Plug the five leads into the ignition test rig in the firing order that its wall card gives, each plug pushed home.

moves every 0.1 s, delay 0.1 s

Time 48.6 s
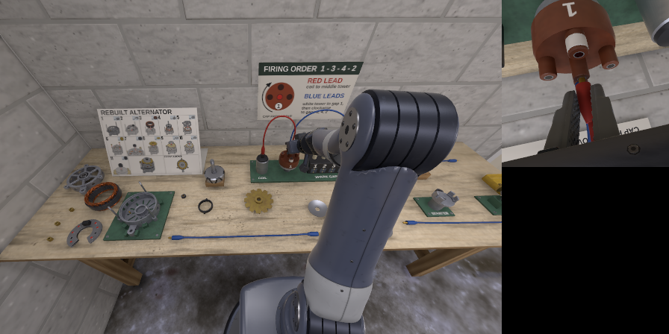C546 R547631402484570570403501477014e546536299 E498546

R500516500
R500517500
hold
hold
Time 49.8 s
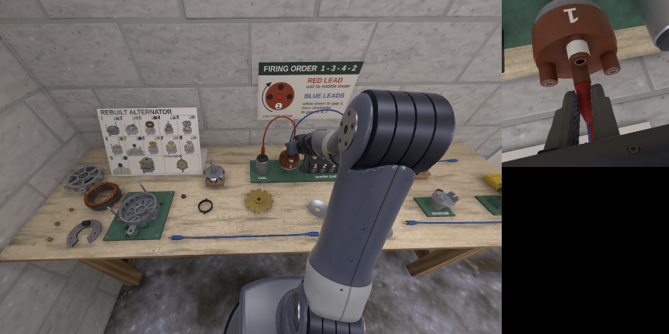C546 R547632402484571569403501477014e546536299 E498546

hold
hold
hold
hold
R501496496
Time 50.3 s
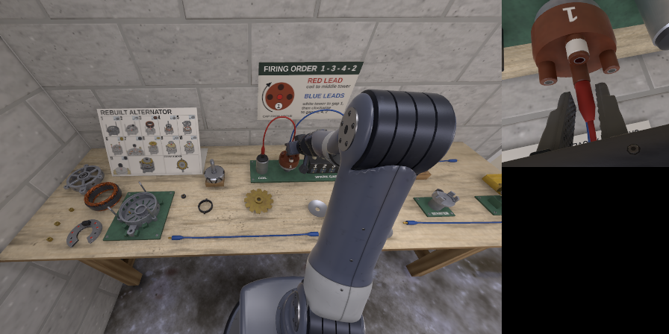C546 R547632402484570569403501477023e546536299 E498546

R502491492
R504484485
R505478478
R507471472
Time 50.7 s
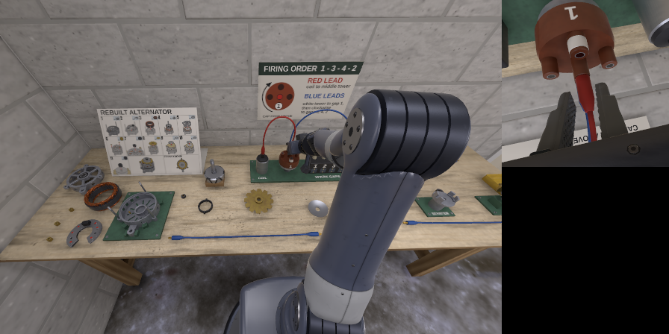C546 R548627397484570569403501477023e546532290 E498546

R508467468
R507469469
R507473472
R505480480
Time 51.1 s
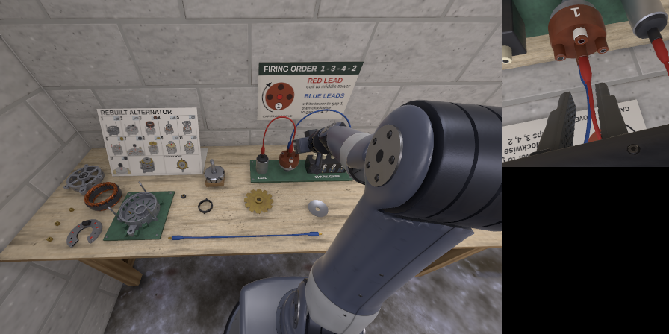C546 R551614384484570570403501477023e543528272 E498546

R503487488
R502493494
R501498498
hold
